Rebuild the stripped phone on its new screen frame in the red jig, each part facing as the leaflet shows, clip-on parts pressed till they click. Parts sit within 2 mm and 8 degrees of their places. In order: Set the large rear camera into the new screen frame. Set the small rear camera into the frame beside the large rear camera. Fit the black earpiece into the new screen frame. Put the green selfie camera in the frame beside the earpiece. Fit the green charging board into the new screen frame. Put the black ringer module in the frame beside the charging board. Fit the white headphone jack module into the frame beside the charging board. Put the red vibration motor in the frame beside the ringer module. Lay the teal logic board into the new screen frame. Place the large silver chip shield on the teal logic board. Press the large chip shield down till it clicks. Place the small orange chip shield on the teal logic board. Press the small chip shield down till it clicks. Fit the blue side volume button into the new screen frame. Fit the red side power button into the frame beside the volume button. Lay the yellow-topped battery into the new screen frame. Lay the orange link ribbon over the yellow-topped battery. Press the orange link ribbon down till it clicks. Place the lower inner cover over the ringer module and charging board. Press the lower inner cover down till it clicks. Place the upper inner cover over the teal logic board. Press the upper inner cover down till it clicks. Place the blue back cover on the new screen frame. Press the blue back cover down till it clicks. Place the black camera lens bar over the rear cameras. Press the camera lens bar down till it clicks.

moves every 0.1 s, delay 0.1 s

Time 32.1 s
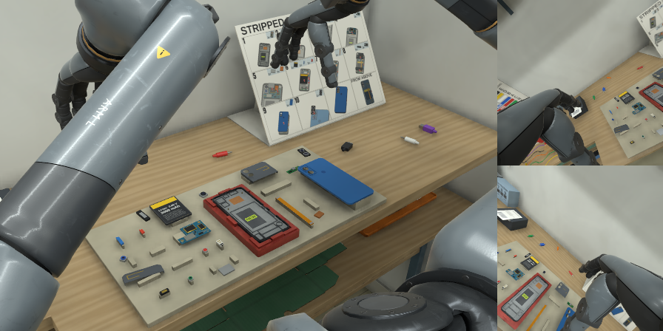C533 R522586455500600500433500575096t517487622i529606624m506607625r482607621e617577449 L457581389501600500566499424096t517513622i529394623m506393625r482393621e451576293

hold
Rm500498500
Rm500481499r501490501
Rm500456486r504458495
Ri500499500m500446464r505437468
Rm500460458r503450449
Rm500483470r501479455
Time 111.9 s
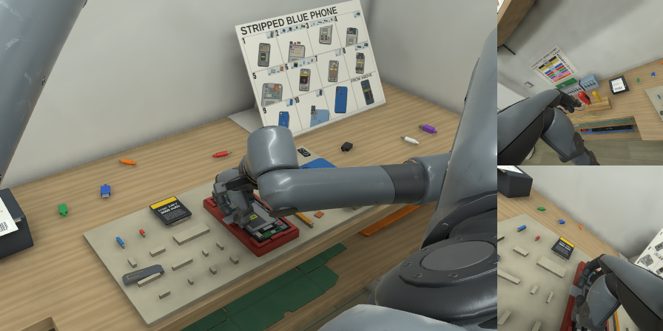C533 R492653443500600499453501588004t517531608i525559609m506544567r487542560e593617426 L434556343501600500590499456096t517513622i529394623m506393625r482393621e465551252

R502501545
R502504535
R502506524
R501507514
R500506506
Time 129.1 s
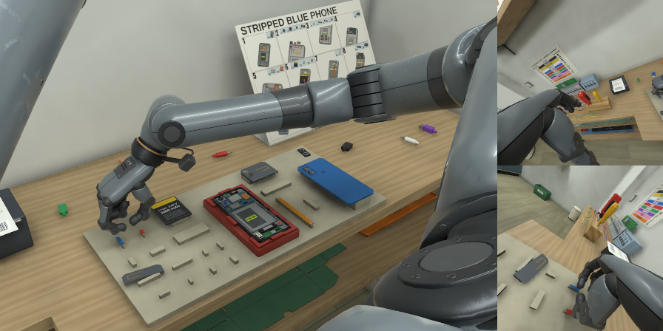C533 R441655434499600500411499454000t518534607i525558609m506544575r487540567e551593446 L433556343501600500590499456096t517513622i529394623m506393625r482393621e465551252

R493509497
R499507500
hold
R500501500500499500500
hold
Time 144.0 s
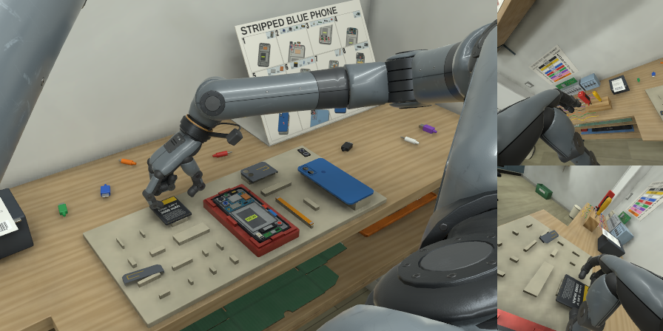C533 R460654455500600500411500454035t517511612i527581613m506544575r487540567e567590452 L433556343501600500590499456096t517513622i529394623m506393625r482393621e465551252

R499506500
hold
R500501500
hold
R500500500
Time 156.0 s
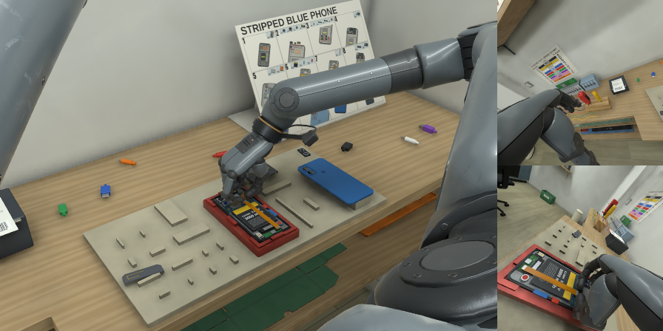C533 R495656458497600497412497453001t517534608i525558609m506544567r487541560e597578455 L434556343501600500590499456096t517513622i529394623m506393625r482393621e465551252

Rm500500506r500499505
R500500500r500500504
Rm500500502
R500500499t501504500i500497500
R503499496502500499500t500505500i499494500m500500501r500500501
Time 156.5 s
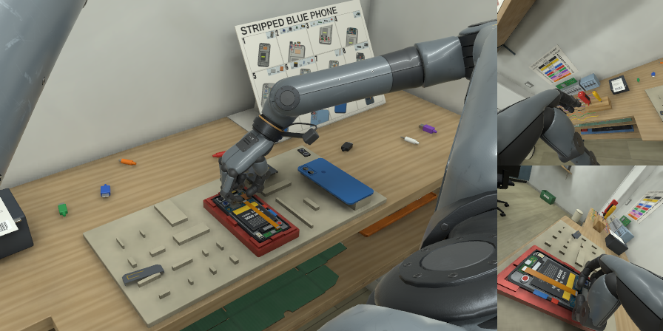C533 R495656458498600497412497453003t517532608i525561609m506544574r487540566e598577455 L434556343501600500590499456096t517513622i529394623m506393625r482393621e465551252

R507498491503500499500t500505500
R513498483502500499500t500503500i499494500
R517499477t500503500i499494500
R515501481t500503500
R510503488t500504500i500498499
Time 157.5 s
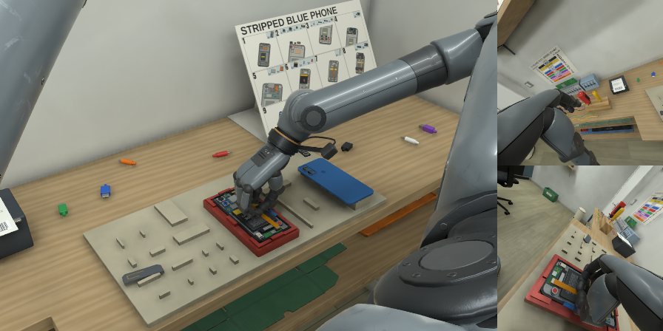C533 R503657448499600500412499453000t517539607i524550609m506544572r487540564e604572455 L434556343501600500590499456096t517513622i529394623m506393625r482393621e465551252

R501509500t501505499i500496498m500500497
R501511500t501508497i499493496m500500497r500500497
R501512500m500500497r500500497
Rm500500497
Rm500500497r500501497
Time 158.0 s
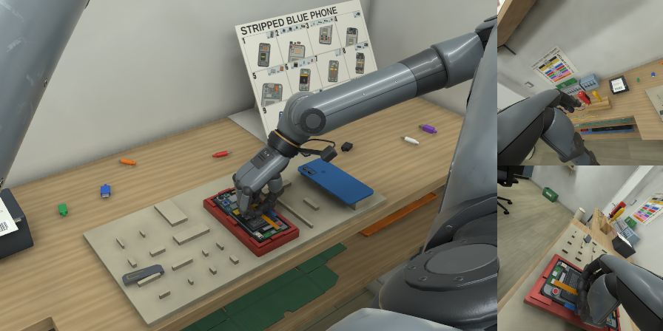C533 R502658448498600500412499453000t517540605i524549607m506544568r487540560e603573454 L434556343500600500590500456096t517513622i529394623m506393625r482393621e465551252

hold
Rm500501498
R502509501t502506499m500501498r500501499
R502504501t501501500i500501500m500500501r500500501
R502498501t501491503i501512502m500499507r500499505
R502494501t501485501i502519502m500500508r500500507
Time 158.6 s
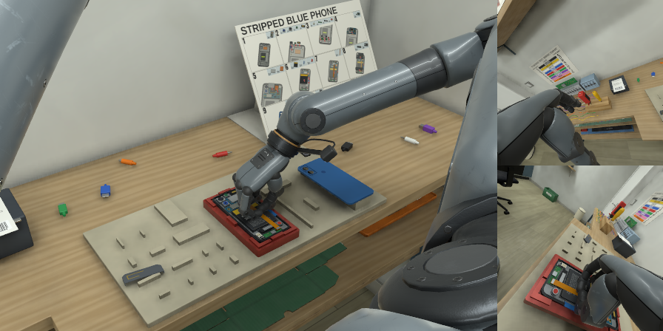C533 R502658448499600500412499453000t517540605i524549607m506545564r487542558e603573454 L434556343500600500590500456096t517513622i529394623m506393625r482393621e465551252

R500491500t500484502i501517502m500500506r500500507
R497488496500497501500m500500505r500499505 L501499500
R491485493499493501500i500503500
R480484486498485502500t500499500
R470485479498476502500
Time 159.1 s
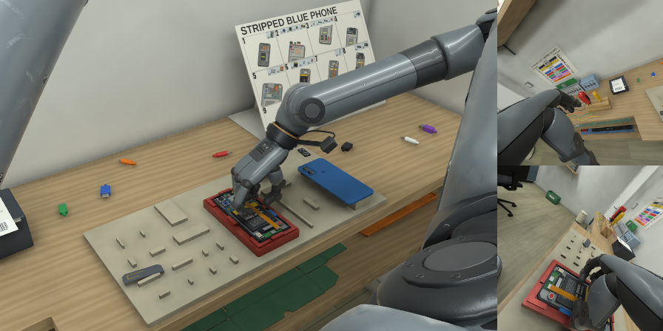C533 R501652446498600500414498449017t517523608i526569609m506544575r487540567e603571455 L434555343500600500590500456096t517513622i529394623m506393625r482393621e465551252

R462488473497470502500 L499501500
R457491469495467502500
R456493467495466502500
R456495467495465502500
R455498468495465501500 L500500499
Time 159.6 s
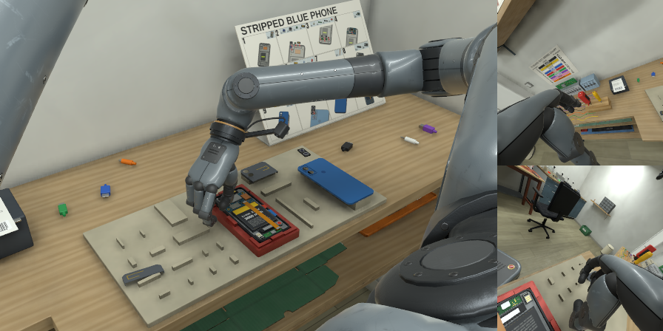C533 R481647432496600491454490412017t517523608i526569609m506544575r487540567e578586455 L434556343500600500590499456096t517513622i529394623m506393625r482393621e465551252

R456500468495466500500
R460502471496469499500
R466503475497473499500
R475504481498480500500
R483505487499487500500
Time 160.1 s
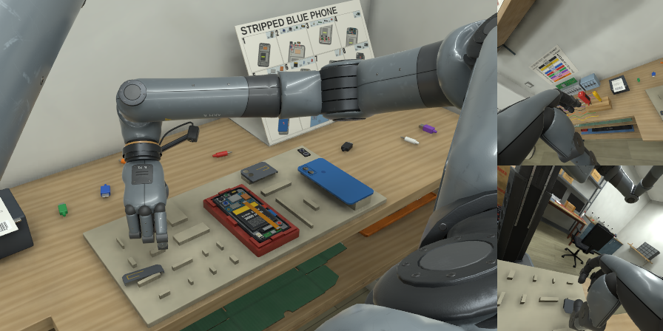C533 R458647415504598481514481403017t517523608i526569609m506544575r487540567e535589439 L433556343501600500590499456096t517513622i529394623m506393625r482393621e465551252

R492505494500493500500 L502499501
R497504499501496500500
R499503501 L501500501
hold
hold
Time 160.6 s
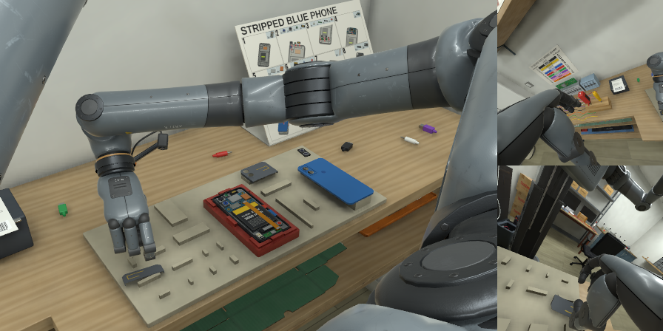C533 R453649411507598481528480406017t517523608i526569609m506544575r487540567e523585429 L434556343501600500590499456096t517513622i529394623m506393625r482393621e465551252

R500500499 L500500499
hold
R500505500e500503501 L500505500e500505500
R500513501e500511501 L500513500e500514500
R500520501e500519500 L500520500e500520500
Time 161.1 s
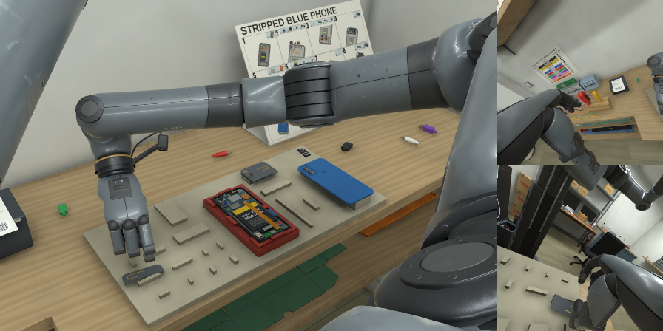C533 R453650411507598481528480406017t517523608i526569609m506544575r487540567e523586429 L434557343501600500590500456096t517513622i529394623m506393625r482393621e465552252

R499521500e500521500 L500521500e500520500
R500517500e500518501 L500517500e500518500
R500508500e501510501 L500508500e499510501
hold
L501500500
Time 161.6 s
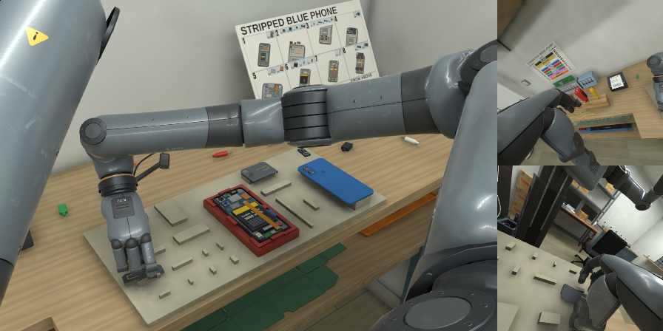C533 R453659411507598481528480406017t517523608i526569609m506544575r487540567e523595430 L433566343501600500590499456096t517513622i529394623m506393625r482393621e465561252

hold
hold
R500505500
R500508500499500500500
R500507500
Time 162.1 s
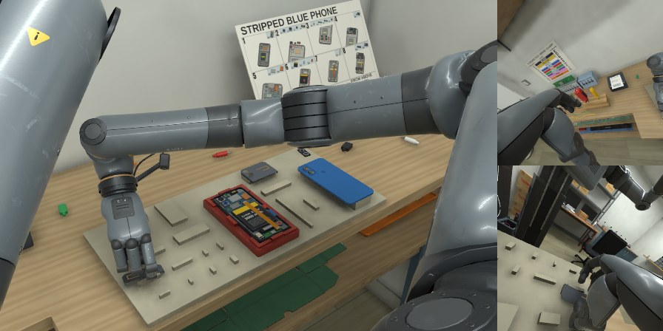C533 R453660411507598481528480406017t517523608i526569609m506544575r487540567e523595429 L434566343501600500590499456096t517513622i529394623m506393625r482393621e465561252

R500504500
hold
hold
hold
Rt500505500i499495500
hold
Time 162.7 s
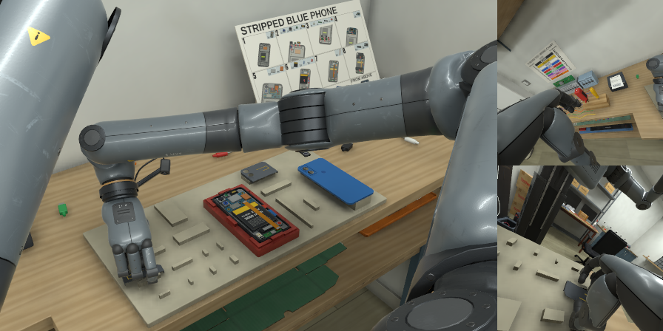C533 R453662411507598481528479406016t517524608i526569609m506544575r487540567e522595428 L434566343501600500590499456096t517513622i529394623m506393625r482393621e465561252

R500501500i499495500
Ri499495500
Rt500501500i499495500
R500501501t500498499i500499499
Rt501501499i500498499m500500497r500501498
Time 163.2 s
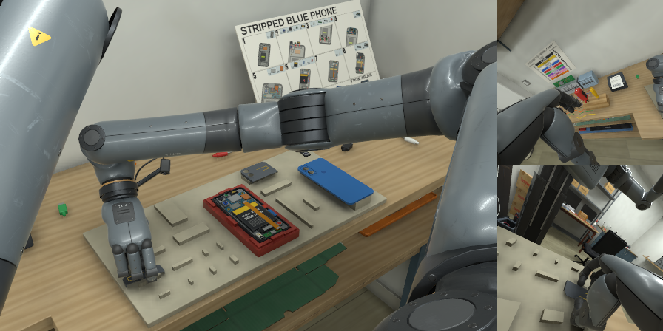C533 R453662411507598481528479406009t517527608i525563609m506544575r487540567e522595427 L434566343501600500590500456096t517513622i529394623m506393625r482393621e465561252

Ri500499499r500500497
Rt501503499i500498500m500500497r500500497
Ri500497500m500500497r500500497
Rt500503499m500500497r500500497
Rt500502499m500500497r500500497
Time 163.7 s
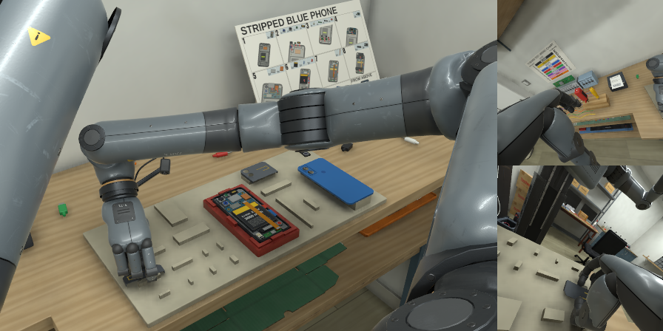C533 R453662411507598481528479406009t517527608i525563609m506544571r487540563e522595428 L434566343501600500590499456096t517513622i529394623m506393625r482393621e465561252

Ri500497499m500500497r500501498
R500500500
R500498500
R502494501500502500500
R504488502500506500500
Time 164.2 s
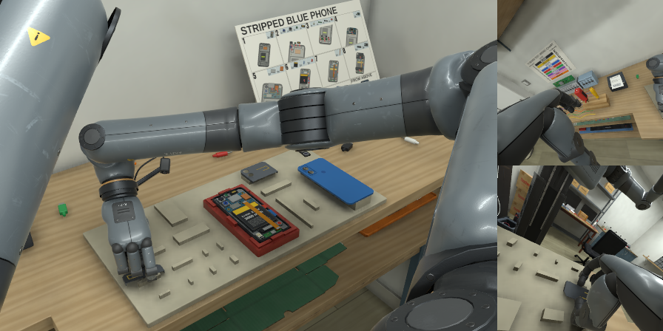C533 R453661411507598481527479406009t517528608i525562609m506544567r487541560e522595428 L433566343501600500590499456096t517513622i529394623m506393625r482393621e465561252

R509486504501513501500
R515488507501522501500
R521490509501531500500
R525491511501536500500e570506536
R527493512502538500500e572499531 L501500500
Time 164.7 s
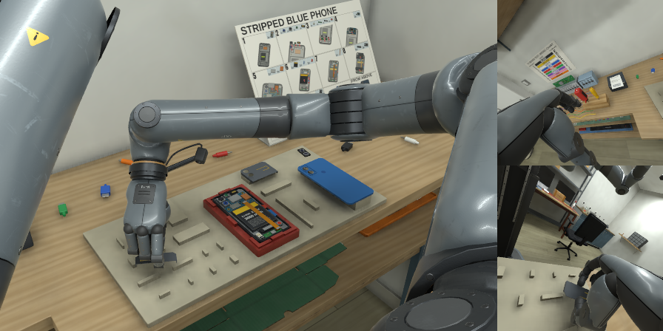C533 R460655415499598482489482402009t517528608i525562609m506544567r487541560e543600443 L434566343501600500590499456096t517513622i529394623m506393625r482393621e465561252

R526495511502539499500e569494522
R525496510501539499500e564490515
R525496510501539499500
R525497510502539499500
R525498510502539498500
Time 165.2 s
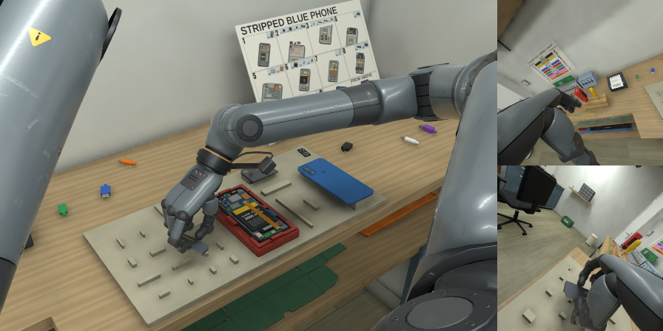C533 R474652421492599490425487435009t517528608i525562609m506544567r487541560e579596455 L434566343501600500590499456096t517513622i529394623m506393625r482393621e465561252

R524498509501538498500e544504490
R524499508501538498500e540520481
R524500510501539498500
R523500512501540497500
R523501513501540497500
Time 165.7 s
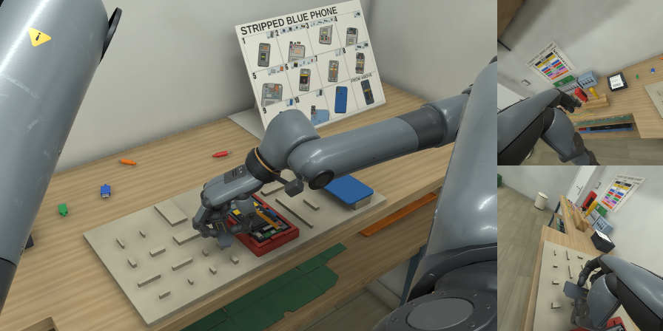C533 R488651427492600498400492501009t517528608i525562609m506544567r487541560e602599449 L434566343501600500590499456096t517513622i529394623m506393625r482393621e465561252

R524502513501540497500
R525503512500540496500
R524503512499540496500
R523504512499538496500e495522480
R521505510500533496500
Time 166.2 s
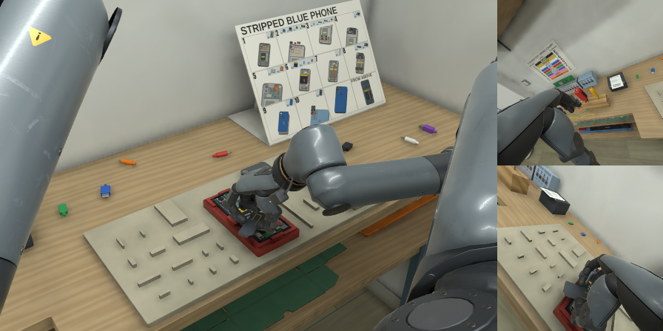C533 R501651433497600500428498569009t517528608i525562609m506544567r487541560e610614433 L434566343501600500590499456096t517513622i529394623m506393625r482393621e465561252

R517507508500527496500
R512508506499520497500
R507508504500512498500
R504508502500505498500
R501506500
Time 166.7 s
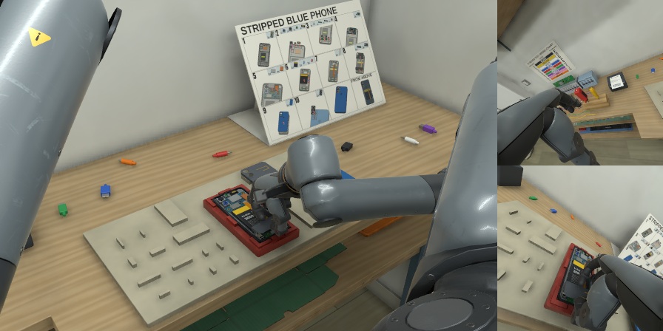C533 R508655437500600499458501591009t517528608i525562609m506544567r487541560e608621426 L434566343501600500590499456096t517513622i529394623m506393625r482393621e465561252

hold
hold
hold
R501500500500503502500
R501501500500505503500
R501502499500503502500
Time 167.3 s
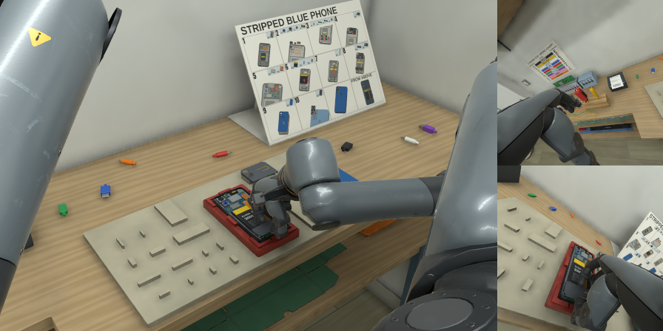C533 R508656437500600499460501592009t517528608i525562609m506544567r487541560e607622425 L434566343501600500590499456096t517513622i529394623m506393625r482393621e465561252

R500503499500501501500
R500503500
R500503500
R500503500
hold
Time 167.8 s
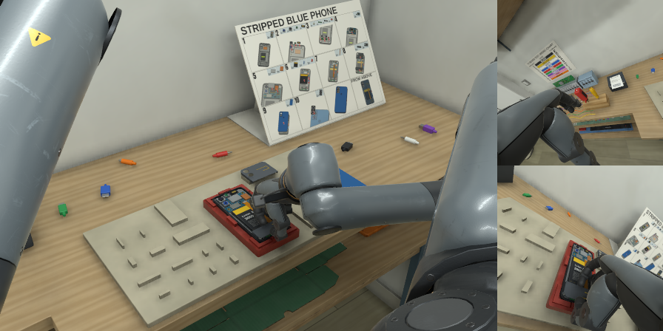C533 R508657437498600499463500593008t517528607i525562609m506544567r487541560e608623424 L434566343501600500590499456096t517513622i529394623m506393625r482393621e465561252

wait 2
Rr500500499
Rt500501500i500499500r500500499
R500500500t500499500i500501500r500500501
Rt500498500i500502500r500500501
Rt500497500i500503500
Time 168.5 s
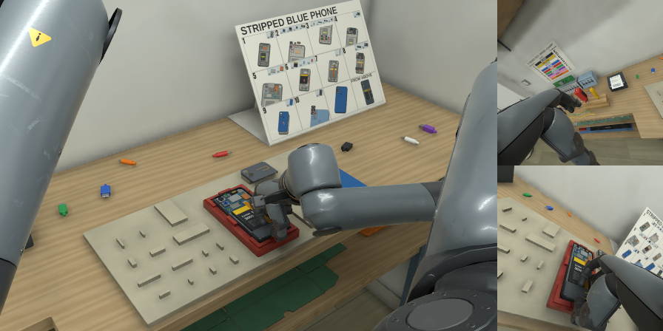C533 R508657437497600499463500593009t517528607i525562609m506544567r487541560e608623424 L434566343501600500590499456096t517513622i529394623m506393625r482393621e465561252

Rt500497500i500503500
Rt500496500i500505500
Rt500498500m500500504r500499503
Rm500500505r500499504
Rm500500505r500499504
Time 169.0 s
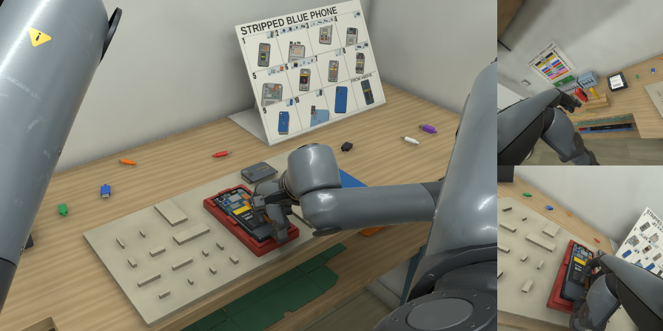C533 R508658437498600499463500593016t517523607i526568609m506544570r487541562e608623424 L434566343501600500590499456096t517513622i529394623m506393625r482393621e465561252

Rm500500504r500500503
R500497500r500500502
R500494500
Rr500500501
hold
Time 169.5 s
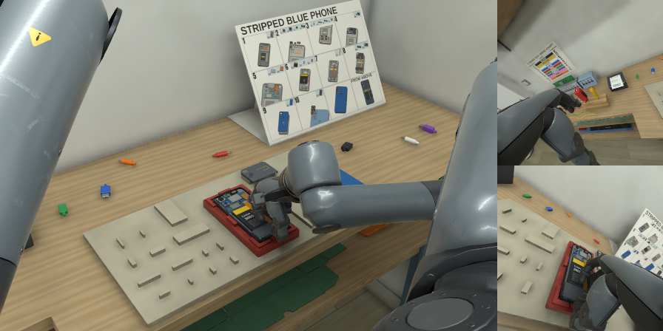C533 R508656437497600499463500593016t517523607i526569609m506544575r487540566e608623424 L434566343501600500590499456096t517513622i529394623m506393625r482393621e465561252

hold
R501500501500500498500t500505500i499495500
R502500502500500497500t500511500i499490500
R503501502500500498500t501502500i500499500
R503502502i500499500
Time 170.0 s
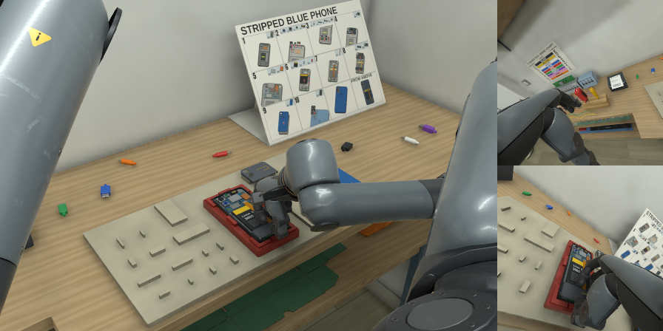C533 R509656437500600499463501593006t517530608i525562609m506544575r487540567e607623424 L434566343501600500590499456096t517513622i529394623m506393625r482393621e465561252

Rt500499500i499496500
R501501501t500502500i500495500
R500504500t500504500i500496500
R500507500t500504500
R500509500
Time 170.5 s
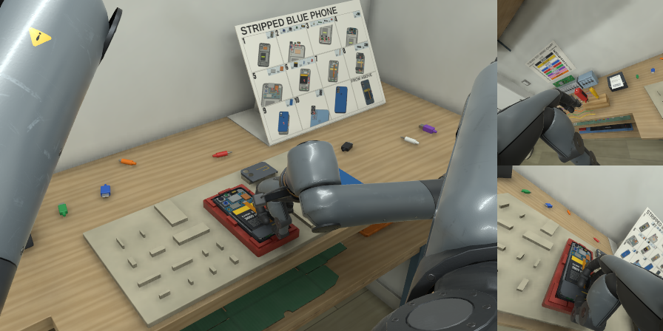C533 R509657438500600499463501593004t517530607i525559609m506544575r487540567e608622424 L434566343501600500590499456096t517513622i529394623m506393625r482393621e465561252

R501511500500500499500t500503501e501499502
R501513499t500498501e501499501 L499500501
R501515500t500501500i500497500m500500499r500500499e501500499
R501515500t501504499i500495498m500500497r500500497
Rt501505499i500495498
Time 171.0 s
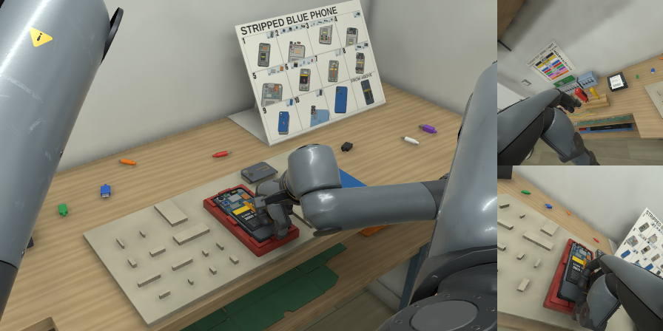C533 R509658438499600500463500593001t517532605i525557607m506544574r487540566e608622425 L434566343500600500590500456096t517513622i529394623m506393625r482393621e465561252

Rt501505500m500500497r500500497
Ri500498501m500500497r500500497
R501511502
R501504502t500497504i500506504m500499500r500500499
R501496502t500488506i501518506m500500503r500500503
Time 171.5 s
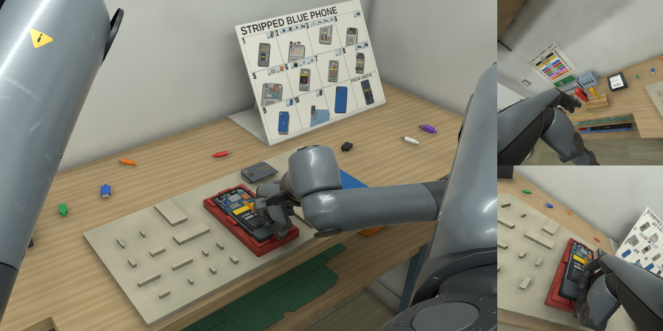C533 R509658437499600499463500593000t518536603i525552604m506544569r487540562e608622424 L434566342500600500590500456096t517513622i529394623m506393625r482393621e465561252

R500493502t499480506i502525506m500500505r500500505
R500493502t500481504i502523504
R499492508t500485502i501512501
R499491518500499500500t500494500i500504500m500500501
R497493531
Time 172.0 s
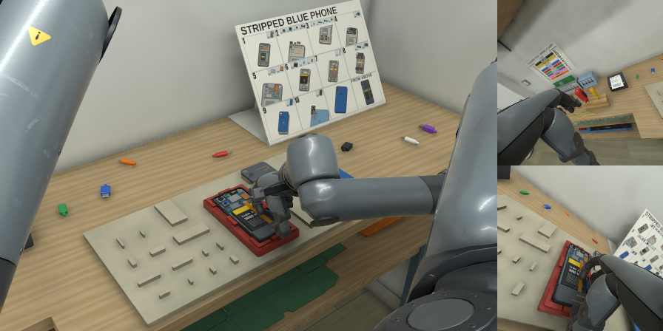C533 R509655440501600499462501593032t517513610i527580611m506544574r487540566e607622425 L434566343501600500590500456096t517513622i529394623m506393625r482393621e465561252

R496495542500498500500e500489514
R495497550500497500500e500487516
R495499555500497500500e498488515
R495500557500497500500e496489515
R496502556501497501500e494490514
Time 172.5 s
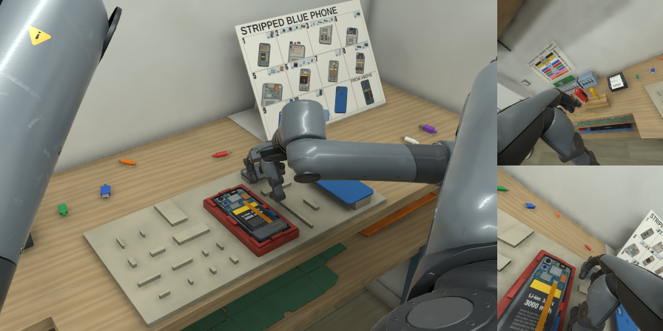C533 R507653466501600499458502591032t517513610i527580611m506544575r487540566e607617432 L434566343501600500590499456096t517513622i529394623m506393625r482393621e465561252

R496504551501498501500
R497506543501498500500
R497508531
R498510519500499501500
R499509509
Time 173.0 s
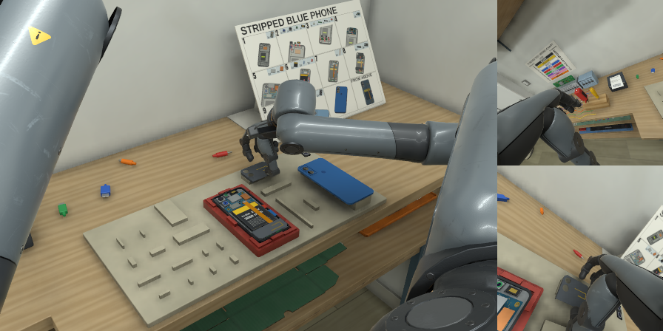C533 R505656489501600499455501589032t517513610i527580611m506544575r487540566e603613439 L434566343501600500590499456096t517513622i529394623m506393625r482393621e465561252

R500506502501500500500
R500503499
hold
R500501500
hold
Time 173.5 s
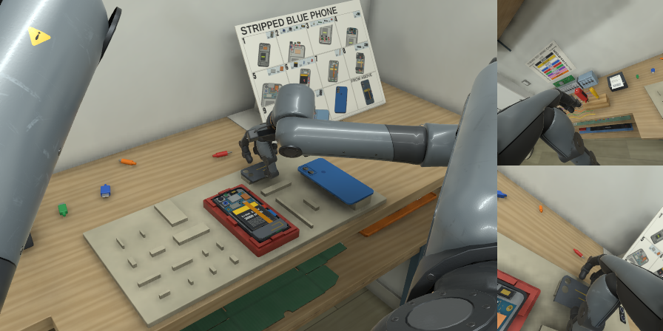C533 R505658490501600500454501589032t517513610i527580611m506544575r487540566e602613439 L434566343501600500590499456096t517513622i529394623m506393625r482393621e465561252

hold
hold
R501502500
R501505500
R500505500
R500504500
